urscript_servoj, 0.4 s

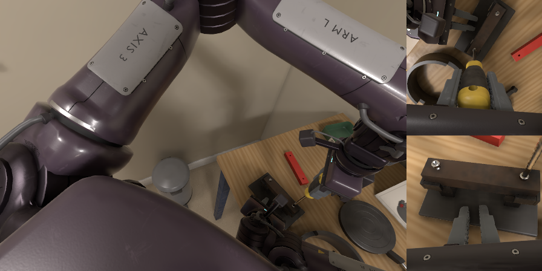R joints 57 25 -117 115 11 -91 -73, 385 -15 884, 73 -6 -68, -8 -100 -1, 13. L joints 117 -1 -108 95 -70 25 103, 405 -71 1080, 0 1 -100, 99 11 0, 33. Torso joints 805. Base. Camera 111 43 1507, 48 35 -80, 60 -80 0
servoj([1.0013, 0.4323, -2.0343, 2.0062, 0.1837, -1.5927, -1.2743]) # right
rq_move(224) # right
servoj([2.0505, -0.0099, -1.8797, 1.6656, -1.2182, 0.4438, 1.7899]) # left
rq_move(179) # left
set_torso([0.805])
set_base([0.000, 0.000, 0.0000])

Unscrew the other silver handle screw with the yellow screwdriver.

servoj([0.9799, 0.4427, -2.0209, 1.9929, 0.1810, -1.5723, -1.2880]) # right
servoj([2.0110, -0.0046, -1.8457, 1.6503, -1.2628, 0.4138, 2.5244]) # left
rq_move(254) # left
set_torso([0.804])
